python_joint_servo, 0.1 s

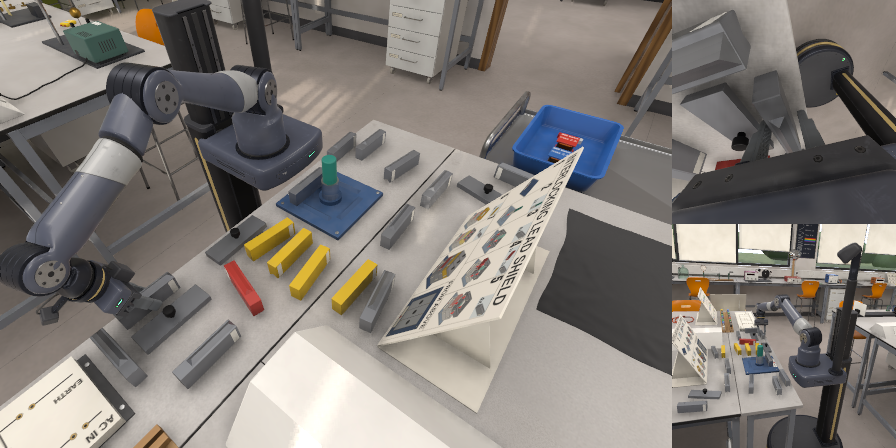R joints 72 71 35 7 98 17, 261 -523 25, -1 43 -90, -100 0 0, 40. Torso joints 559. Base. Camera 820 -595 644, -44 54 -72, 79 61 -3
arm.servo_j([1.255, 1.243, 0.609, 0.130, 1.713, 0.304])
arm.gripper.move(0.040)
torso.move(0.559)
base.move(0.000, 0.000, 0.000)

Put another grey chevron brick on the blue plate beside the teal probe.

arm.servo_j([1.255, 1.245, 0.613, 0.130, 1.707, 0.304])
